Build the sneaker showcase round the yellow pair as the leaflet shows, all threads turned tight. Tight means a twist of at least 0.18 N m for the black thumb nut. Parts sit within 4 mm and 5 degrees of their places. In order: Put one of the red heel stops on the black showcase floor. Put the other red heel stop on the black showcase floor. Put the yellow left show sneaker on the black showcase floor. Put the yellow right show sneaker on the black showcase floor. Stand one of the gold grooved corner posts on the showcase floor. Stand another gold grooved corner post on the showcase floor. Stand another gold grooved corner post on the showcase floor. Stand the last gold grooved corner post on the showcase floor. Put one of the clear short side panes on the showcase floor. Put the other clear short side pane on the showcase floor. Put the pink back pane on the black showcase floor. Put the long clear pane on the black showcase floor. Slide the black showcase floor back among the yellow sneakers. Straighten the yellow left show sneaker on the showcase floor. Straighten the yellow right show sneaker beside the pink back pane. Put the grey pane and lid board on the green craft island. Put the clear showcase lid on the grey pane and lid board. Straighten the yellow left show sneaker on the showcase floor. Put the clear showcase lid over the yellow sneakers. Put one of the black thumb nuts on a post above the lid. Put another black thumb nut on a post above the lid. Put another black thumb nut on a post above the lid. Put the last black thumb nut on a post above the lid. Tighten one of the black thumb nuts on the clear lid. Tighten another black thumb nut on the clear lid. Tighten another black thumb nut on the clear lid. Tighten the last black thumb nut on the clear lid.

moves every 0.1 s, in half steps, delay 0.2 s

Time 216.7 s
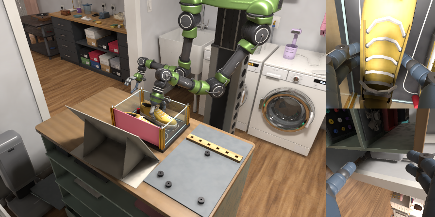C533 R436733681442545432469411467081t500451646i512548647m488548647e538693671 L494703547504600506444507418059t500538646i512462647m488463647e579678581

Lt500512500i500490500m500489500
hold
Lt500505500
hold
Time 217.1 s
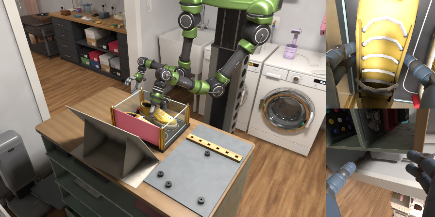C533 R436733681442545432469411467081t500451646i512548647m488548647e538693671 L494703547504600506444507418070t500544646i512457647m488457647e579678581

L504490501t500496500i500504500m500504500
L504478501
L502456500i500503500
L502432500t500496500i500503500m500503500
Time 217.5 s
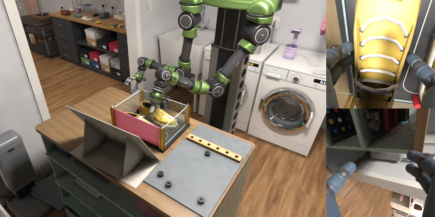C533 R436733681442545432469411467081t500451646i512548647m488548647e538693671 L494703547504600506444507418082t500550646i512451647m488451647e579678581

L502412500t500499500i500501500m500501500
L502404500t500494500i500505500m500505500
L496412491495500503500t500501500i500499500m500499500
L485430475489500506500m500499500
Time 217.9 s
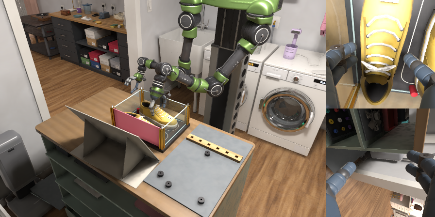C533 R436733681442545432469411467081t500451646i512548647m488548647e538693671 L494694547504600506444507418074t500546646i512455647m488455647e576675580

L468454455479498512500
L454472436472498519500
L444484424465498522500
L441488419462498525500
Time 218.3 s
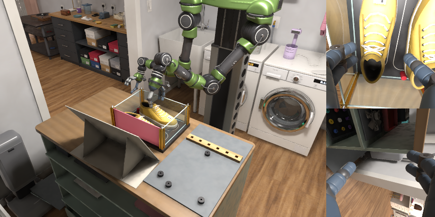C533 R436733681442545432469411467081t500451646i512548647m488548647e538693671 L491679543500600500444500417074t500546646i512455647m488455647e570671578

L444494424465498524500
L454502436469498520500
L467512453479498514500
L483524474488500510500
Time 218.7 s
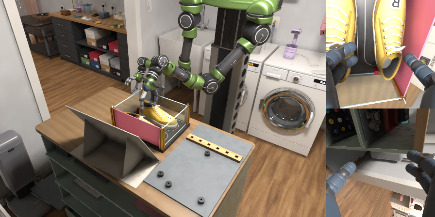C533 R436733681442545432469411467081t500451646i512548647m488548647e538693671 L480677529487597479447475419075t500547646i512454647m488455647e569669577

L496524491495500505500
L502516498
hold
hold
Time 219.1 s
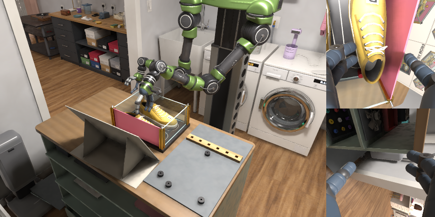C533 R436733681442545432469411467081t500451646i512548647m488548647e538693671 L475680523481594470449465422075t500547646i512454647m488455647e570670577

hold
L503512505
L504530509
L503552507
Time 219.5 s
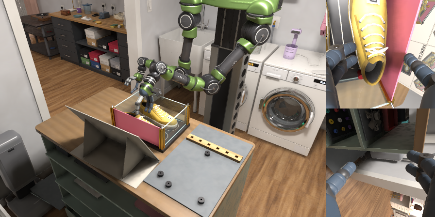C533 R436733681442545432469411467081t500451646i512548647m488548647e538693671 L475681523481593470449464422075t500547646i512454647m488455647e570670577

L502566502
L502570498
L502562498
L502550498
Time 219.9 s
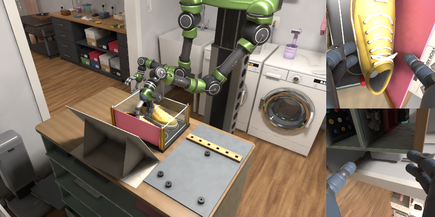C533 R436733681442545432469411467081t500451646i512548647m488548647e538693671 L475691524481593470449464422075t500547646i512454647m488455647e572672578

L502536498
L502522498
hold
Lt500498500
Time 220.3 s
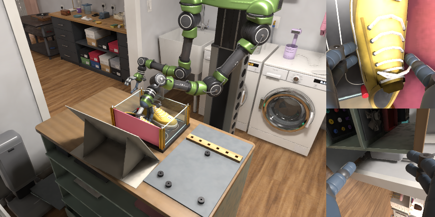C533 R436733681442545432469411467081t500451646i512548647m488548647e538693671 L475699523480593470449464422076t500548646i512454647m488455647e575674579

hold
hold
Lt500500499i500504500m500504500
Lt500501500i500510500
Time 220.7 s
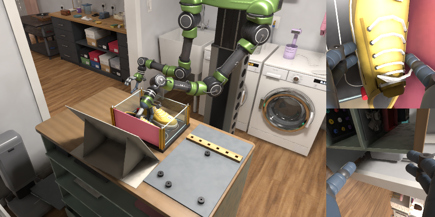C533 R436733681442545432469411467081t500451646i512548647m488548647e538693671 L475700523480593470449464422076t500547646i512454647m488455647e575674579

Li500505500m500505500
Li500499500m500505500
Lm500505500
Lt500495500i500503499m500502499
Lt500487499i500510499m500507499
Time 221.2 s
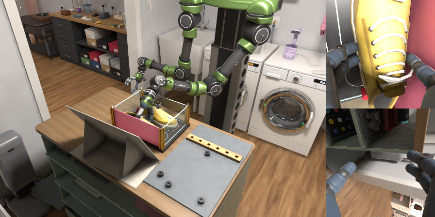C533 R436733681442545432469411467081t500451646i512548647m488548647e538693671 L475700523481593470449464422074t500549645i512458647m488460647e575674579

Lt500479498i500515498m500513498
Lt500480498i500516498m500516498
Lt500479497i500519497m500519497
Li500519497m500519496
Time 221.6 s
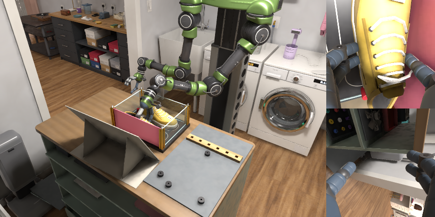C533 R436733681442545432469411467081t500451646i512548647m488548647e538693671 L475700523481593470449464422069t500545645i512459646m488461647e575674579

hold
L504496501
L506492499
L508490500
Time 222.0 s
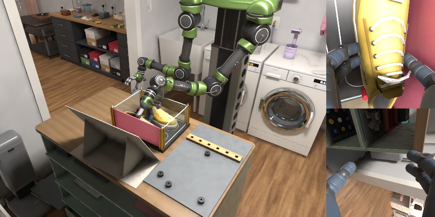C533 R436733681442545432469411467081t500451646i512548647m488548647e538693671 L475700523481593470449465422063t500543645i512461646m488463646e575674579

L513488498
L516490499
L520492504
L518492510t500486498i500514497m500513498
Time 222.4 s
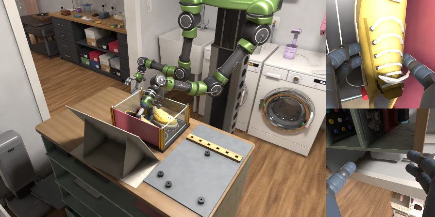C533 R436733681442545432469411467081t500451646i512548647m488548647e538693671 L475700523481593470449464422059t500540645i512463646m488465646e575675579

L515494515500502500500t500488499i500512498m500511499
L513496517t500491500i500510499m500509499
L511500515t500494500i500507499m500506499
L508502510t500496500i500506499m500504499
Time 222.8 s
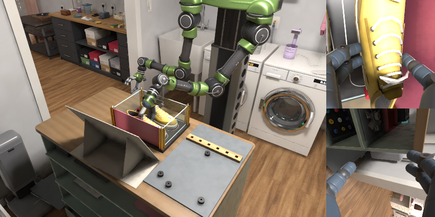C533 R436733681442545432469411467081t500451646i512548647m488548647e538693671 L478699524480593470449464422057t500539645i512464646m488467646e578677579

Lt500497500i500505500
L504502501t500494499i500508499m500508499
Lt500495500m500507500
Lt500497500i500504500m500504501
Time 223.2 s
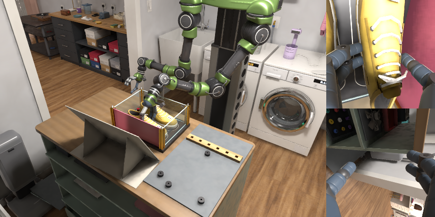C533 R436733681442545432469411467081t500451646i512548647m488548647e538693671 L479699526480593470448464422056t500539645i512465646m488467646e579678580

Lt500497500i500503500m500502500
Lt500497500i500501500
Lt500498500m500501500
Li500501500m500501500
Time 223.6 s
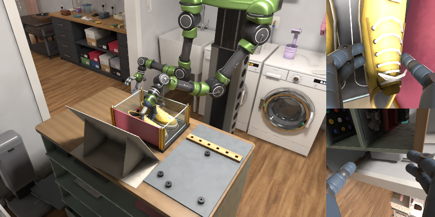C533 R436733681442545432469411467081t500451646i512548647m488548647e538693671 L479700526480593470448464422055t500540645i512467647m488469647e579678580

Lt500499500i500501500m500501500
L502496500t500500499i500501500m500501500
Lt500501500i500499500m500499500
L502496500t500502500i500497500m500498500
Lt500503500i500496500m500496500
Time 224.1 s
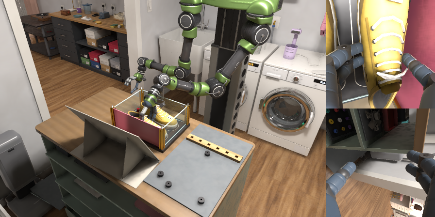C533 R436733681442545432469411467081t500451646i512548647m488548647e538693671 L479700526481594470448465422059t500542645i512466647m488467647e579678580

Lt500510500i500488500m500485500
Lt500510500m500487500
Lt500508500
Lt500499500
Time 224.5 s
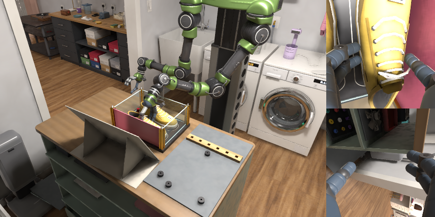C533 R436733681442545432469411467081t500451646i512548647m488548647e538693671 L479700526480594470448465422075t500549646i512458647m488458647e579678580

Lt500495500
L501502496505502497500
L499504494511504494500
L496508491516506489500t500497500
